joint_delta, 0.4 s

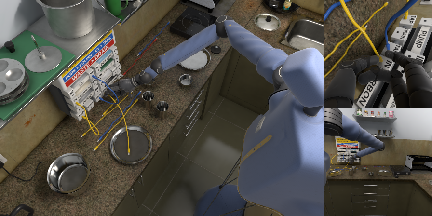R joints 66 55 -94 95 -6 -21 73, 971 -281 129, 79 33 -52, 40 37 84, 0, tips 0 -8 168, 15 28 178, -15 -26 119. Torso joints 858. Base. Camera 367 595 1502, 16 -53 -83, -95 -30 0

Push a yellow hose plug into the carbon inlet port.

R500508501510499498500500t500499501i500500500m500500500 B500500500
